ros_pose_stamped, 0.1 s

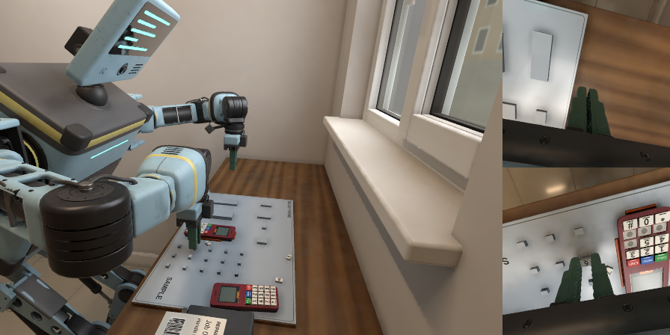R 427 -84 35, 0 0 -100, 2 100 0, 14. L 463 271 114, 0 0 -100, 2 100 0, 3. Base. Camera 613 -682 460, -8 94 -34, 99 10 4
right_pose: {position: {x: 0.4269, y: -0.0837, z: 0.0347}, orientation: {x: -0.012, y: -1.000, z: 0.000, w: 0.002}}
right_gripper: {position: 0.0143}
left_pose: {position: {x: 0.4635, y: 0.2706, z: 0.1135}, orientation: {x: -0.010, y: -1.000, z: 0.001, w: 0.001}}
left_gripper: {position: 0.0026}
base: {forward: 0.0000, left: 0.0000, turn_left: 0.000}

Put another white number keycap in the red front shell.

right_pose: {position: {x: 0.4259, y: -0.0758, z: 0.0504}, orientation: {x: -0.012, y: -1.000, z: -0.001, w: 0.001}}
right_gripper: {position: 0.0095}
left_pose: {position: {x: 0.4635, y: 0.2709, z: 0.1136}, orientation: {x: -0.010, y: -1.000, z: 0.001, w: 0.001}}
left_gripper: {position: 0.0063}
base: {forward: 0.0000, left: -0.0002, turn_left: 0.000}
